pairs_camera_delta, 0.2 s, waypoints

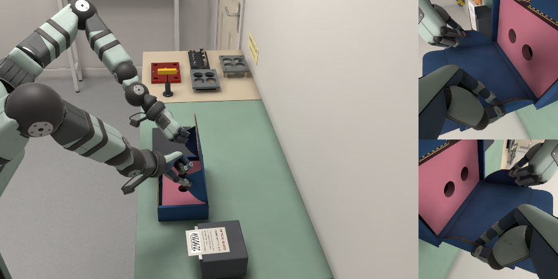R -50 106 1070, 72 61 33, 16 -61 77, 0, tips 12 23 104, 16 33 102, 5 38 53, -9 36 47. L -66 5 1204, 68 40 61, -33 -57 75, 0, tips 13 -24 103, 16 -34 102, 6 -38 53, -8 -36 47. Base. Camera 878, 3 -79 -61

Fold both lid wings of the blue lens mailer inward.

R: position x=-14 y=+9 z=+9 rotation rx=+0.5 ry=+1.8 rz=-2.3 thumb thumb_x=+4 thumb_y=+20 thumb_z=-7 index index_x=+3 index_y=-13 index_z=-8 middle middle_x=+0 middle_y=+0 middle_z=+0 ring ring_x=+0 ring_y=+0 ring_z=+0 | L: position x=-12 y=+11 z=+4 rotation rx=+0.0 ry=+2.3 rz=-2.2 thumb thumb_x=+3 thumb_y=-19 thumb_z=-6 index index_x=+2 index_y=+13 index_z=-7 middle middle_x=+0 middle_y=+0 middle_z=+0 ring ring_x=+0 ring_y=+0 ring_z=+0 | base forward=+0 left=+0 turn_left=+0.0
